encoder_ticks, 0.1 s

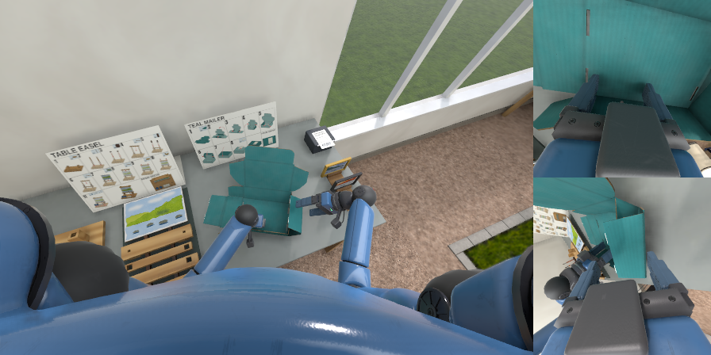R joints 14 -4 102 47 -103 -2, 407 -131 129, 4 73 -68, -4 -68 -73, 86. L joints -28 -13 103 -5 -79 25, 367 82 25, 21 -2 -98, -7 -100 0, 80. Torso joints 778. Base. Camera 96 5 887, 50 3 -86, 7 -100 0
2205,1998,3206,2588,877,2031,86,1728,1904,3216,1995,1147,2329,80,778,0,0,2048

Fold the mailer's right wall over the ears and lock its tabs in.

2236,2084,3125,2605,831,1996,46,1725,1910,3191,1994,1167,2334,80,778,0,0,2048
